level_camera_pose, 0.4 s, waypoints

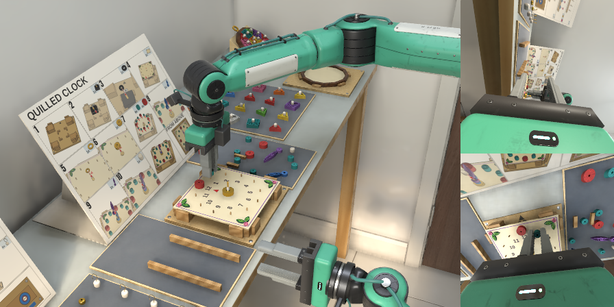R -63 710 1016, -1 100 0, 47 1 88, 14. L 43 709 735, -91 -1 41, 0 -100 -1, 44. Base. Camera 768, -1 55 83, 100 3 0
R484678504499600500547501588014 L511677434409499541500400499044 B500500500

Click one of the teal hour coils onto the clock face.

R484679504499600500547501588000 L511677434409500542500400500044
